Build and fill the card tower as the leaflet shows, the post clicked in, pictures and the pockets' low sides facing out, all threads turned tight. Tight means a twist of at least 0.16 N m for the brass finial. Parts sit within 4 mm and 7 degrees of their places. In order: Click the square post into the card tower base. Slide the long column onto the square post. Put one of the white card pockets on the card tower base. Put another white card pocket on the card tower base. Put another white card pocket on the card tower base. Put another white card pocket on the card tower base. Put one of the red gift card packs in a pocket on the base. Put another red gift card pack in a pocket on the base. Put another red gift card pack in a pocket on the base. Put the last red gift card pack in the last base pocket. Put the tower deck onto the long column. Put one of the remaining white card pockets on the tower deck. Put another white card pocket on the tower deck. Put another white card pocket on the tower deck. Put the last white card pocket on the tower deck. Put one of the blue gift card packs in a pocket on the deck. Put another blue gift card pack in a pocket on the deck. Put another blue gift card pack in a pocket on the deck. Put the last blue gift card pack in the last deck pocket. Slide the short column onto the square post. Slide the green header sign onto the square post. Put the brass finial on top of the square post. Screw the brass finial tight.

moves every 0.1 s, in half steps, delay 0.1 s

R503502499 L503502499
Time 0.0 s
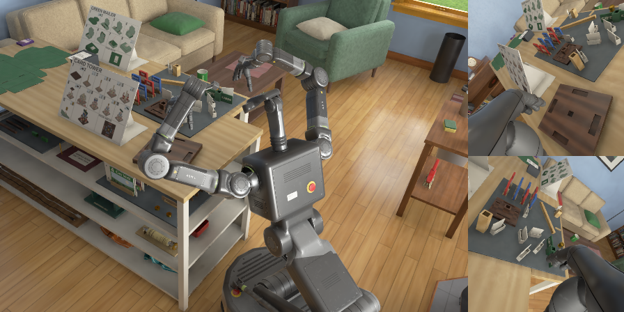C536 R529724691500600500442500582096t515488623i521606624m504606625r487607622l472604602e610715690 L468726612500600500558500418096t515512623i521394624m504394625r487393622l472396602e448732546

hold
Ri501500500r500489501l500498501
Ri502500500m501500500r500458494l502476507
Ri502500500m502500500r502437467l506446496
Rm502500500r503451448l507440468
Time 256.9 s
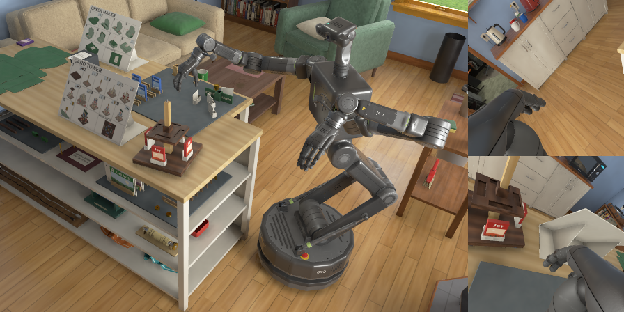C536 R465743711500600500417500444079t515499625i523594626m506593626r490540566l478539560e546730758 L585719549500600500577500564096t515512623i521394624m504394625r487393622l472396602e680685547

R523548590516464514500
R522552591514464513500
R523556590513464515500
R521558589513464515500
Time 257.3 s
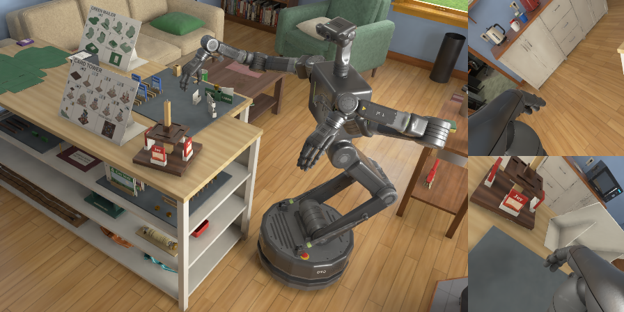C536 R469751729490599509433500426079t515499625i523594626m506593626r490540566l478539560e554734769 L585719549500600500577500564096t515512623i521394624m504394625r487393622l472396602e680685547

R523560590512464517500
R522560587510466516500
R521558580509470515500
R515552564505476513500e538506528
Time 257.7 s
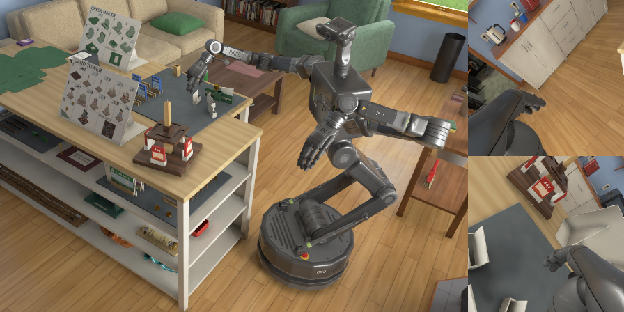C536 R473762747476596513453500412079t515499625i523594626m506593626r490540566l478539560e565738779 L585719549500600500577500564096t515512623i521394624m504394625r487393622l472396602e680685547

R509544542503484508500e525504518
R503532521503490503500
R501518507
hold
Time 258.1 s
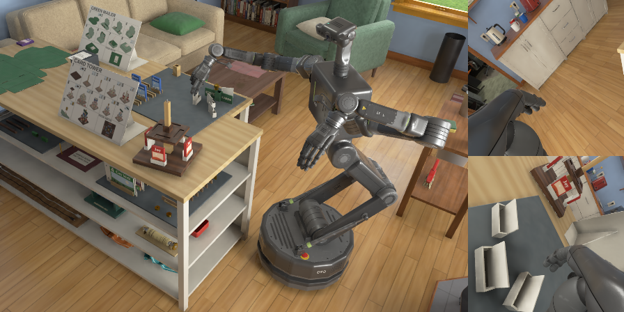C536 R475771757468594512465500406079t515499625i523594626m506593626r490540566l478539560e570739783 L585719549500600500577500564096t515512623i521394624m504394625r487393622l472396602e680686547

hold
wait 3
R500502496
hold
R499504497
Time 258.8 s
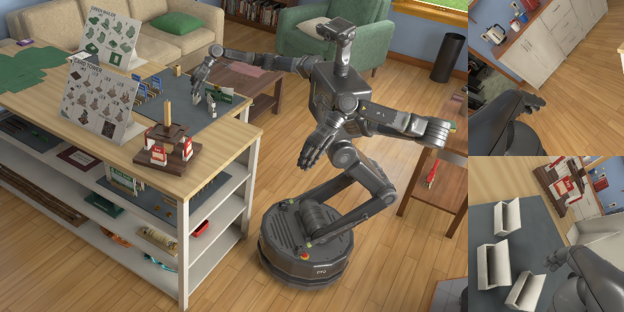C536 R475771756468594512465500406079t515499625i523594626m506593626r490540566l478539560e570740783 L585719549500600500577500564096t515512623i521394624m504394625r487393622l472396602e680686547

hold
hold
hold
R500510500
R500520500
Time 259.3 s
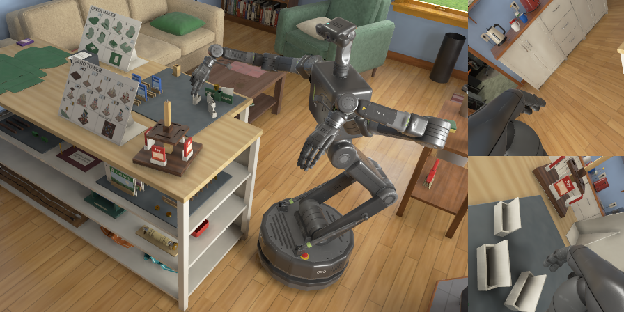C536 R475772756468594512465500406079t515499625i523594626m506593626r490540566l478539560e570740782 L585719549500600500577500564096t515512623i521394624m504394625r487393622l472396602e680686547

R500534500500502500500
R498540499
R498542499
R500542500
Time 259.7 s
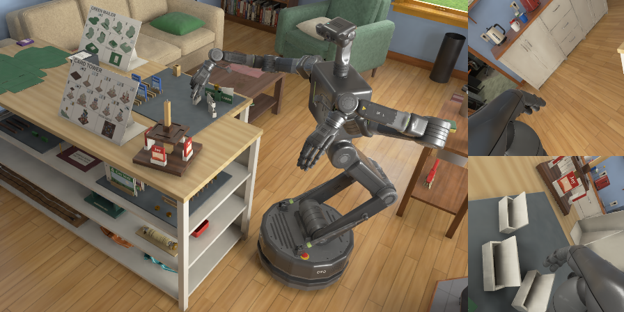C536 R475778756468594512464500407079t515499625i523594626m506593626r490540566l478539560e571742782 L585719549500600500577500564096t515512623i521394624m504394625r487393622l472396602e680686547

R500534500
R501524498
R498514499
R500506500
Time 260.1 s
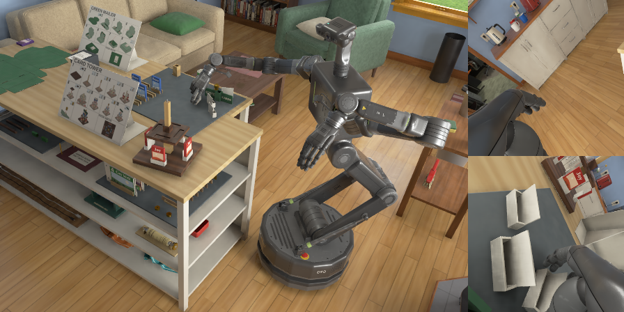C536 R475784756468594512464500407079t515499625i523594626m506593626r490540566l478539560e571744782 L585719549500600500577500564096t515512623i521394624m504394625r487393622l472396602e680686547

hold
Rt500502500m500498500
Rt500504500i500498500m500495500
hold
Rt500504500m500495500
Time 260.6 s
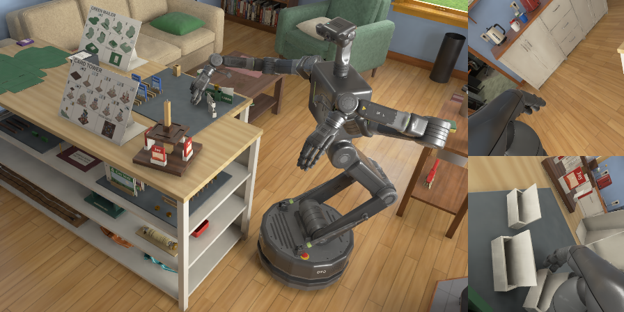C536 R475784756468594512464500407076t515501625i523593626m506591626r490540566l478539560e571744782 L585719549500600500577500564096t515512623i521394624m504394625r487393622l472396602e680686547

Rt500504500i500498500m500495500
Rm500495500
Rt500504500i500498500m500495500
Rt499500500i500498500m500499500
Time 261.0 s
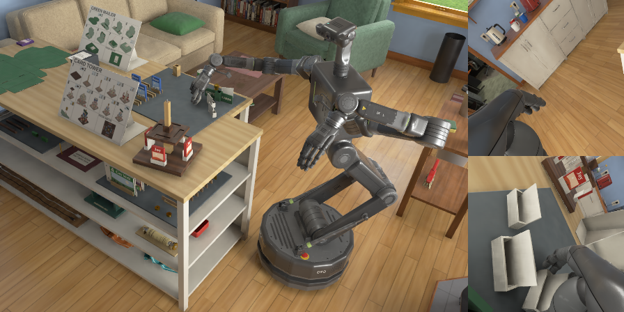C536 R475784756468594512464500407067t515505625i523591626m506585626r490540566l478539560e571744782 L585719549500600500577500564096t515512623i521394624m504394625r487393622l472396602e680686547

Rt499499500
Ri500498500
Rt500499500i500498500
hold
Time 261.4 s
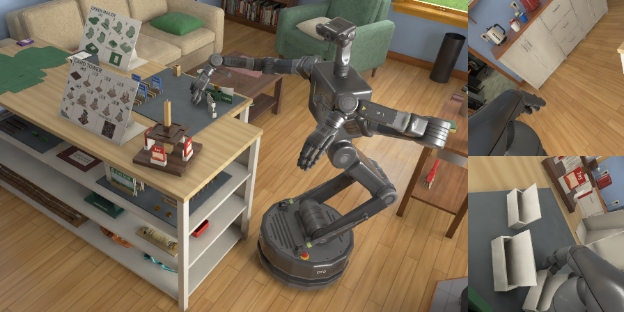C536 R475784756468594512464500407067t515504625i523588626m506585626r490540566l478539560e571744782 L585719549500600500577500564096t515512623i521394624m504394625r487393622l472396602e680686547

Ri500498500
Rt500499500i500498500
Ri500498500
Ri500498500
Ri500497500
Rt500499500
Ri500497500
Ri500497500
Rt500499500i500496500
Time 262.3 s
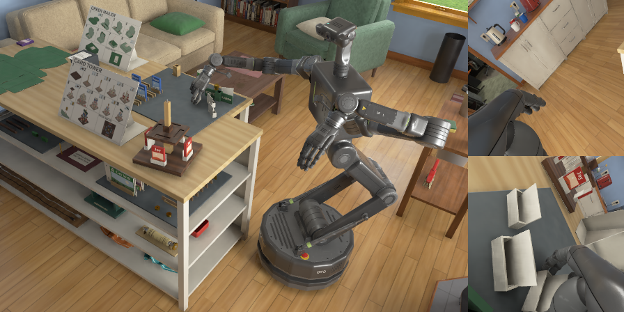C536 R475784756468594512464500407066t515503625i523583626m506584626r490540566l478539560e571744782 L585719549500600500577500564096t515512623i521394624m504394625r487393622l472396602e680686547

Ri500501500
Rt501506500i500500499m500497499r500500499l501500499
Rt501510500i500497499m500495499r500500497l501501498
Rt501512500i500495499m500494499l501500497
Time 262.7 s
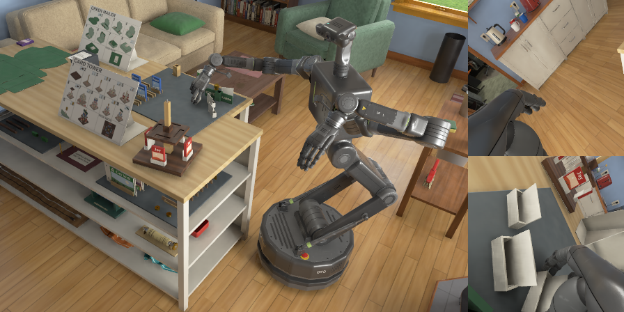C536 R475784756468594512464500407065t515503625i523582626m506584625r490540566l479539559e571744782 L585719549500600500577500564096t515512623i521394624m504394625r487393622l472396602e680686547

Ri500494500r500500497l501500497
R500504500t500511500i500492500m500493499r500500497
Rr500500497l501500498
Rt500512500r500500497l500500498
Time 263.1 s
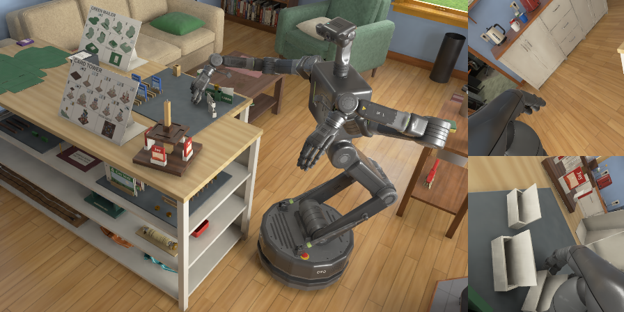C536 R475784756468594512464500407062t515505625i524581625m506582625r490540562l479539556e571744782 L585719549500600500577500564096t515512623i521394624m504394625r487393622l472396602e680686547

Ri499493499l500500498
Rr500501497l500500498
hold
R500494500r500501498l500501498
R500480500
R498458499
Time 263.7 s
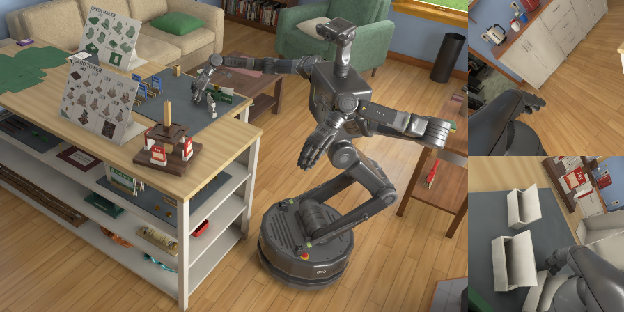C536 R475784756468594512464500407061t515505625i524581625m506581625r490541558l479539553e571744782 L585719549500600500577500564096t515512623i521394624m504394625r487393622l472396602e680686547

R498438499r500501499l500501499
R500426500
R500422500
R500432500r499501499l500501500
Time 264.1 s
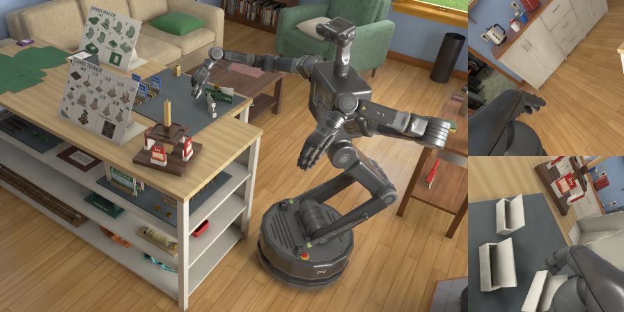C536 R475773756468594512464500407061t515504625i524581625m506581625r490542556l478541551e570740782 L585719549500600500577500564096t515512623i521394624m504394625r487393622l472396602e680686547

R498450499
R498470499
R500488500
R500498500
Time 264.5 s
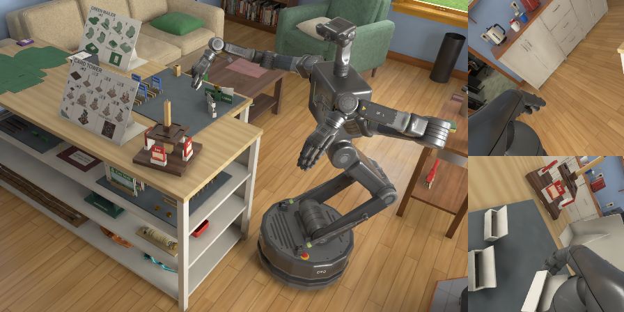C536 R475762756468594512464500407061t515504625i524581625m506581625r490543556l478542551e568737782 L585719549500600500577500564096t515512623i521394624m504394625r487393622l472396602e680686547

hold
hold
B501502499
B503507494
B506515487
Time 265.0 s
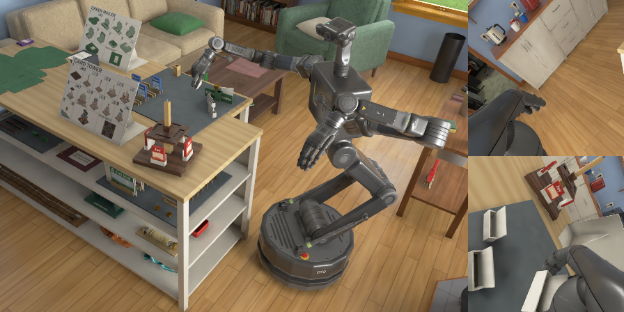C536 R475761756468594512464500407061t515504625i524581625m506581625r490543556l478542551e568737782 L585719549500600500577500564096t515512623i521394624m504394625r487393622l472396602e680686547

B509523479
B512530473
B516537466
B519544461
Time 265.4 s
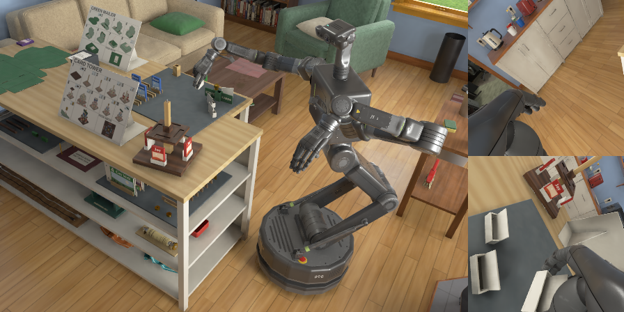C536 R478761756469594514459500409061t515504625i524581625m506581625r490543556l478542551e573737777 L577719543500600500580500560096t515512623i521394624m504394625r487393622l472396602e672686536

B521549456
B524554451
B526558446
B528563442
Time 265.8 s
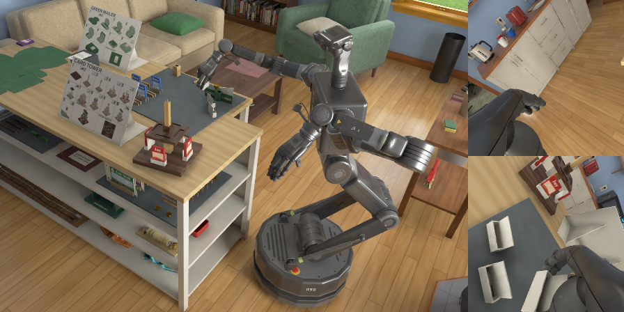C536 R485761754471594518448500414061t515504625i524581625m506581625r490543556l478542551e581737763 L557719531500600500587500550096t515512623i521394624m504394625r487393622l472396602e650686512

B529565441
B530567439
B531568438
B531568438
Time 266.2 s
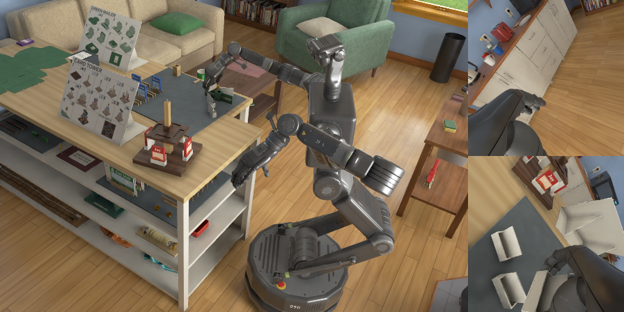C536 R493761750474594522434500424061t515504625i524581625m506581625r490543556l478542551e590737742 L526719518500600500594500534096t515512623i521394624m504394625r487393622l472396602e615686484

B531567439
B529565440
B528562442
B526558446
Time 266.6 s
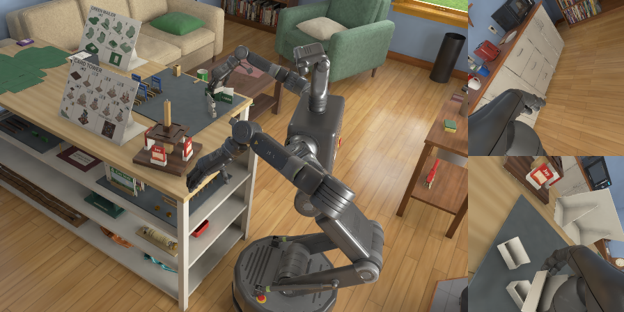C536 R502761745479594527422500437061t515504625i524581625m506581625r490543556l478542551e596737720 L493719510500600500599500517096t515512623i521394624m504394625r487393622l472396602e574686461

B524555450
B522551455
B519545460
B516538466
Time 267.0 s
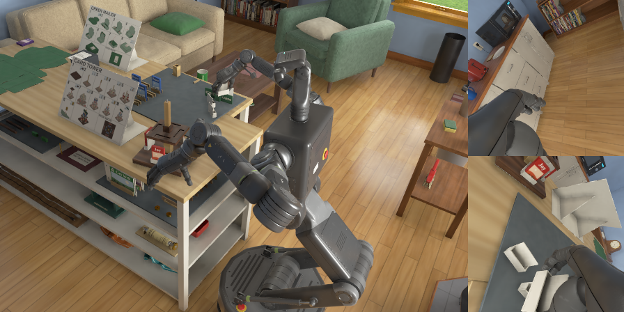C536 R507762739483594529414500449061t515504625i524581625m506581625r490543556l478542551e597737701 L464719509500600500600500502096t515512623i521394624m504394625r487393622l472396602e537686448

B513530472
B510523479
Rt502512500 B506515486
B503508493
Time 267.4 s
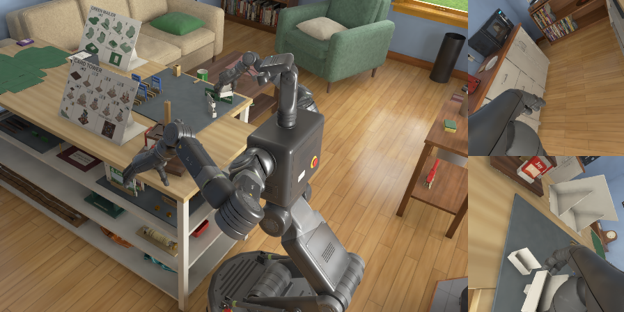C536 R510761736486594531410500457061t515504625i524581625m506581625r490543556l478542551e596737690 L448719509500600500600500494096t515512623i521394624m504394625r487393622l472396602e516686443

hold
hold
hold
hold
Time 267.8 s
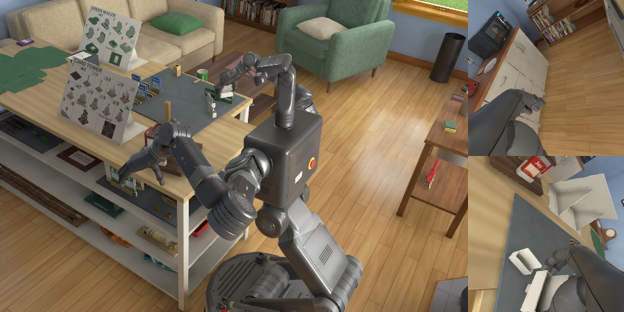C536 R511761735486594531409500458062t516504625i524581625m506581625r490543556l478542551e596737688 L446719510500600500600500493096t515512623i521394624m504394625r487393622l472396602e513686442

R491500485
R485496467500498500500t499513500m500495499
R475492444502494501500
R469490429501492503500
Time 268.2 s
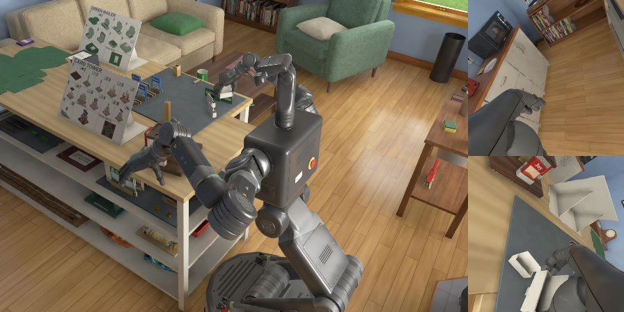C536 R510761732486594531409500458062t516504625i524581625m506581625r490543556l478542551e597737688 L446719510500600500600500493096t515512623i521394624m504394625r487393622l472396602e513686442

R459488413503492503500
R455486402503490503500
R453484397503488503500
R453486397501488503500
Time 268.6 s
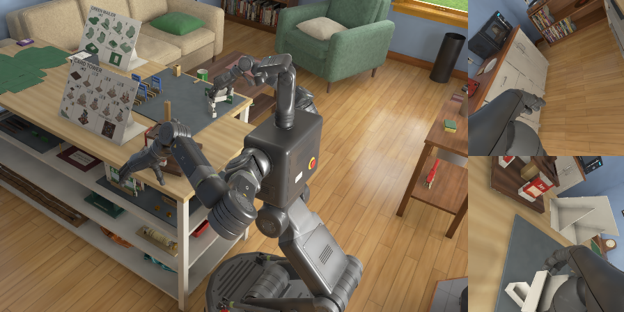C536 R502758716482593532412500452061t515504625i524581625m506581625r490543556l478542551e597738688 L446719510500600500600500493096t515512623i521394624m504394625r487393622l472396602e513686442

R451486396500486504500
R453484397502484505500
R454484400504484506500
R454484400502484505500
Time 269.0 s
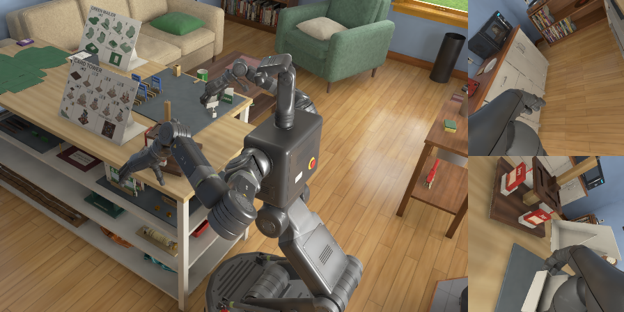C536 R494755698478592531416498446061t515504625i524581625m506581625r490543556l478542551e592741687 L446719510500600500600500493096t515512623i521394624m504394625r487393622l472396602e513686442

R454486400502482505500
R453486397503478508500e447506495
R455486398503476508500
R455484398502474510500
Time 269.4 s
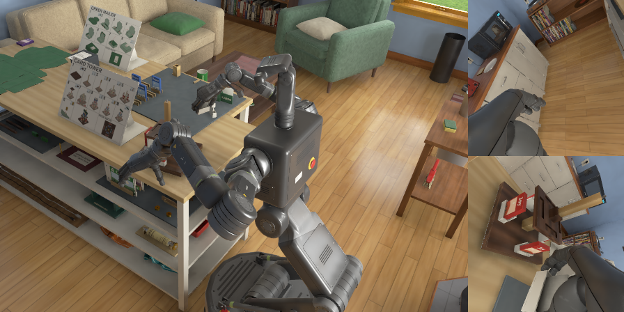C536 R485751678471591531423497436061t515504625i524581625m506581625r490543556l478542551e582743686 L446719510500600500600500493096t515512623i521394624m504394625r487393622l472396602e513686442

R454486400504470511500
R454486400503468512500
R456488400503468512500
R457488403501468512500
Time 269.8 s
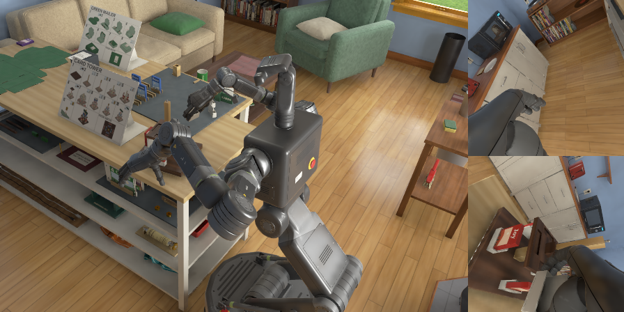C536 R474748654458587525439494421061t515504625i524581625m506581625r490543556l478542551e570745684 L446719510500600500600500493096t515512623i521394624m504394625r487393622l472396602e513685442

R458494408501468512500
R463500422499472511500
R475510444498482508500
R486516467500490504500
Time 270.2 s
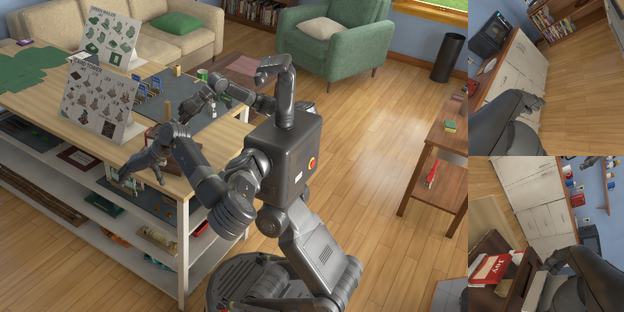C536 R465746636447583516458491410061t515504625i524581625m506581625r490543556l478542551e558747679 L446719509500600500600500493096t515512623i521394624m504394625r487393622l472396602e513686442

R495514487
R499508497499498502500
hold
hold
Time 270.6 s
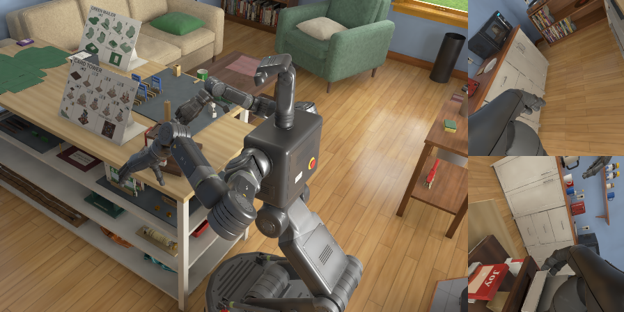C536 R463747631444582514462490408061t515504625i524581625m506581625r490543556l478542551e556749677 L446719509500600500600500493096t515512623i521394624m504394625r487393622l472396602e513686442

hold
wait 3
R504502502
hold
hold
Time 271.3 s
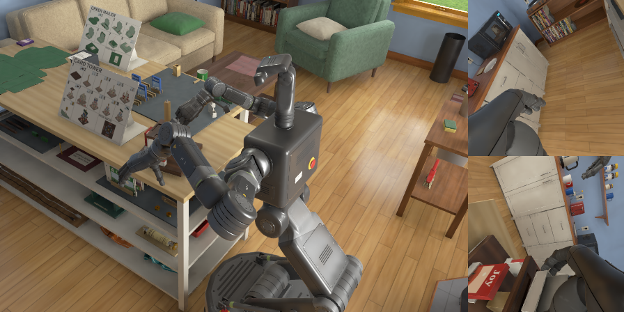C536 R463748631444582513462489408061t515504625i524581625m506581625r490543556l478542551e556749677 L446719509500600500600500493096t515512623i521394624m504394625r487393622l472396602e513686442

hold
R500512500504500502500
R500522500505500503500
R500524500
R499516502
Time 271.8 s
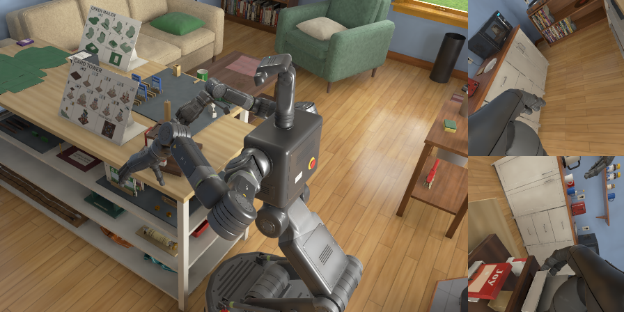C536 R463749631443581515462491408061t515504625i524581625m506581625r490543556l478542551e557750677 L446719509500600500600500493096t515512623i521394624m504394625r487393622l472396602e513686442

R503508503
R507504503
R509502504
R507502503501500498500
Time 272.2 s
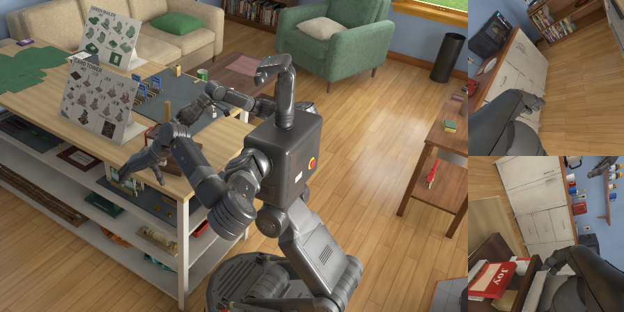C536 R464751632443581515462491408061t515504625i524581625m506581625r490543556l478542551e558751677 L446719509500600500600500493096t515512623i521394624m504394625r487393622l472396602e513686442

R501502503501500489500t502512500i499494500
R497502503500498480500
R492504503499498473500
R490504502498498471500
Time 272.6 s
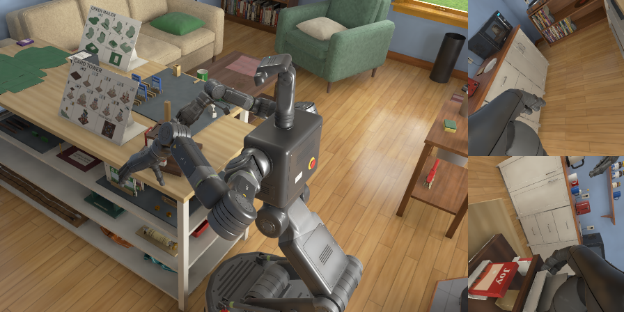C536 R464751632448584515463494408062t514505624i523581626m506582625r490543556l478542551e556749677 L446719509500600500600500493096t515512623i521394624m504394625r487393622l472396602e513686442

R489506499498500471500
R491506500499500473500
R492508498499500482500
R494506499
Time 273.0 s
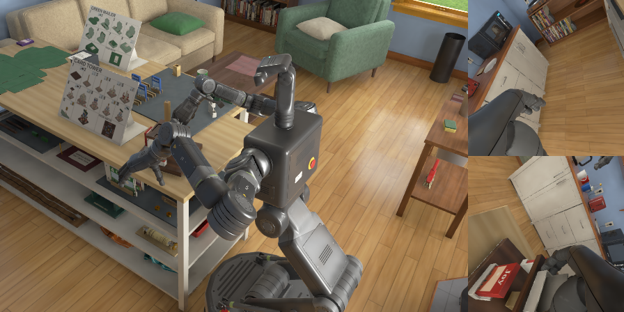C536 R463753632466593514463500407062t514505624i523581626m506582625r490543556l478542551e548743675 L446719509500600500600500493096t515512623i521394624m504394625r487393622l472396602e513686442

hold
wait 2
Rt501506500i500497500m500497500
Rt499500500i500499500m500499500
Rt500499500i500501500m500501500
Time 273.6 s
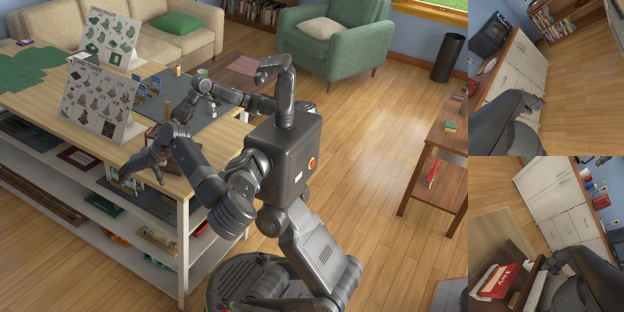C536 R462753632469594514463501407062t516504624i523581626m506582625r490543556l478542551e546743675 L446719509500600500600500493096t515512623i521394624m504394625r487393622l472396602e513686442

Rt500499500i500502500m500502500
Rt500499500i500503500m500503500
Rt500498500i500503500m500503500
Rt500495500i500509500m500508500r500500503l500499503
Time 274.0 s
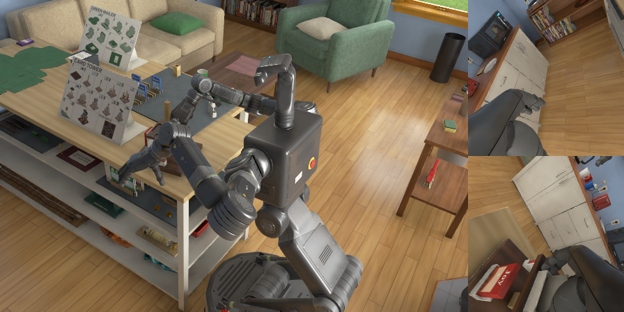C536 R462753632469594514463501407067t515502624i523584626m506584625r490543556l478542551e546743675 L446719509500600500600500493096t515512623i521394624m504394625r487393622l472396602e513686442

Rt500497500r500499504
Rt500499500m500505500r500498507l501498506
Rt500503500m500502500l501499503
R504494500r500501503l500500503
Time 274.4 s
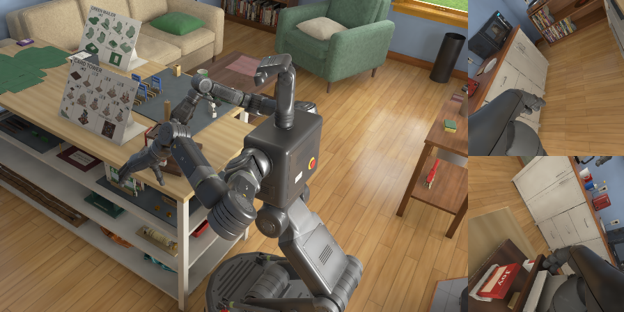C536 R462753632469594514463501407078t515499624i523592626m506591625r490541560l478540555e546743675 L446719509500600500600500493096t515512623i521394624m504394625r487393622l472396602e513686442

R511476496r500500502l500500502
R517454497500506500500r500500502
R522440504499516497500r500499502
R525440514498526495500t500506500i500496500m500494500r500499502l501499502
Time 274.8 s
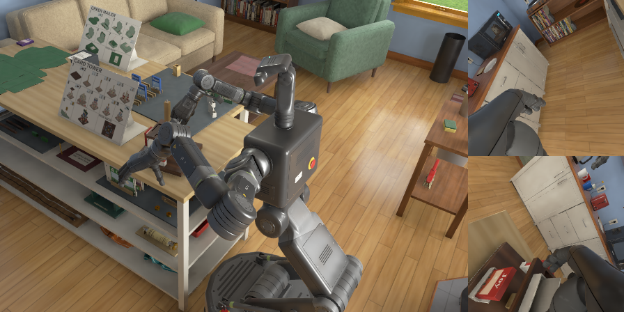C536 R464747631469594515460501408076t515501624i523592626m506592625r490541565l478540558e545741675 L446719509500600500600500493096t515512623i521394624m504394625r487393622l472396602e513686442

R522454523496536494500t500511500i500490500m500489500
R518468528496540494500t500512500i500490500m500488500
R514480531496542494500t500511500i500490500m500488500
R512486532495540496500t500510500i500489500m500488500
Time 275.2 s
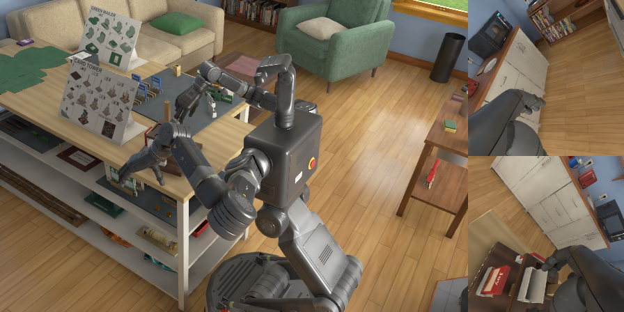C536 R469738636477595519439501420054t515512624i523582626m506580625r490540566l479539560e547735678 L446719510500600500600500493096t515512623i521394624m504394625r487393622l472396602e513686442

R511492534495540496500t499509500i500488500m500488500
R510494535495542496500t499509500i500487500m500488500
R510494535495542496500t500510500i500493500m500495500
R508494535495542497500t500509500i500493500m500495500
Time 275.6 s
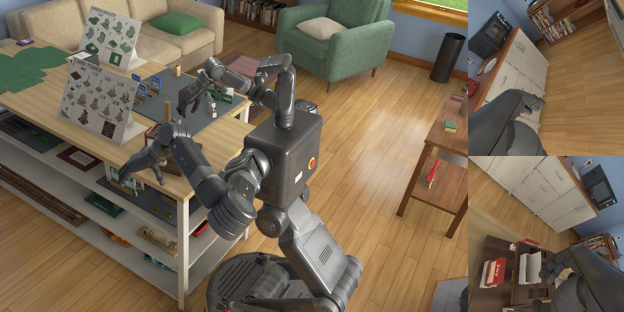C536 R471736642486597521419501441028t515524625i523567626m506565626r490540566l479539560e550733680 L446719510500600500600500493096t515512623i521394624m504394625r487393622l472396602e513686442

R510494535495540497500t500502499i500496499m500497499r500500499l500500499
R510496535493540497500t500501500m500498500r500501500
R508496535493540497500t500501500i500498500m500499500
R508496535495542497500t501506499i500497499m500498499r500500499
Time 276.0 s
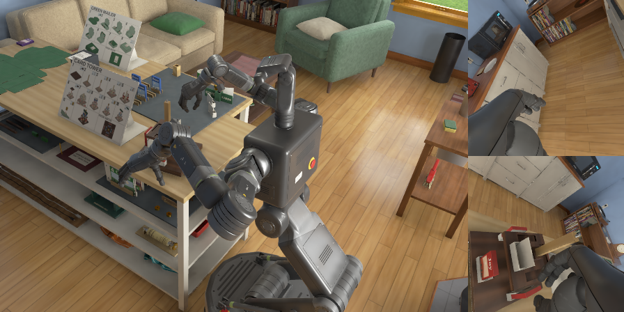C536 R473734649494598520406501465018t515529624i523562625m506562625r490540566l478539559e552731682 L446719510500600500600500493096t515512623i521394624m504394625r487393622l472396602e513686442

R510494535494542499500t500501500i500501500m500500499r500499500l501500501
R510494535494542499500t500501500i500501500m500501500
R510494535494542499500
R510496535494542499500
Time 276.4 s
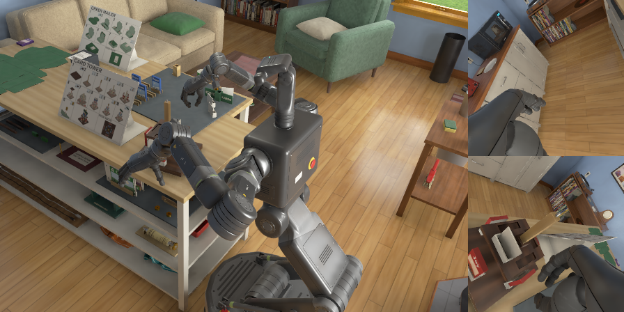C536 R475733655499599517401501490015t515532624i523562625m506562624r490540566l479539560e554730683 L446719510500600500600500493096t515512623i521394624m504394625r487393622l472396602e513686442

R510496535493540501500r500501500
R512496536493540501500
R511494538495540502500
R510496535495542502500e512480508
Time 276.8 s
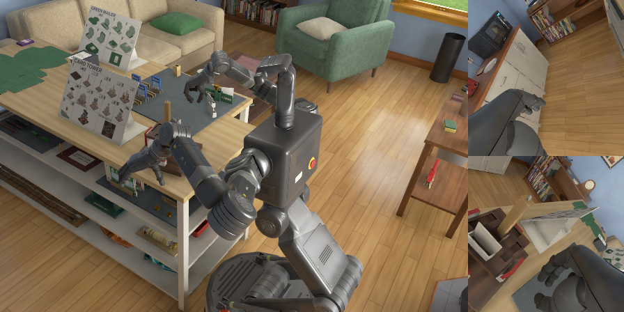C536 R477732662503599511402501518016t515532624i523562625m506562625r490540566l479539560e555729684 L446719510500600500600500493096t515512623i521394624m504394625r487393622l472396602e513686442

R510498535495542502500e517470512
R510500535495540502500e517474510
R512502536494540504500e517474510
R510502535494542504500e517474510
